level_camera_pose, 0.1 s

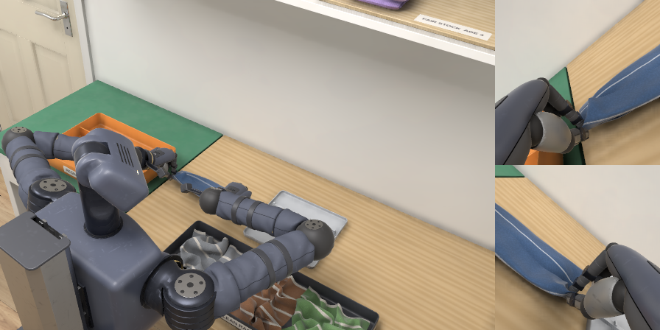R 14 1136 1215, 14 96 26, 45 -29 85, 0, tips 14 39 125, 17 51 126, 6 45 62, -10 43 56, -22 42 51. L -191 1140 1362, 17 96 24, -56 29 -78, 0, tips 15 -39 125, 17 -53 126, 7 -45 63, -10 -43 56, -22 -42 51. Camera 1183, 3 62 78, 100 -5 0
R504784554514596526545471585000t500500500i500500500m500500500r500500500l500500500 L452785590517596524444529422000t500500500i500500500m500500500r500500500l500500500

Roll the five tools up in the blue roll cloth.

R503785554t505534483i507466481 L452786590517596524444530422000t505466483i507534481r499500500
